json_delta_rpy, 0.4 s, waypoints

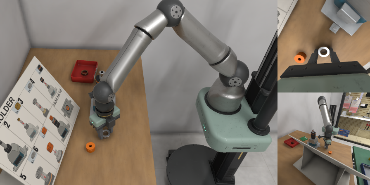R 563 147 16, 0 0 -100, -78 -63 0, 38. Camera 528 818 868, -9 -73 -68, -100 6 7

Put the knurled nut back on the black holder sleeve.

{"arm": {"position": {"x": 2.5, "y": -14.7, "z": 75.8}, "rotation": {"roll": 0.0, "pitch": 0.0, "yaw": -0.1}, "grip": 0.25}}
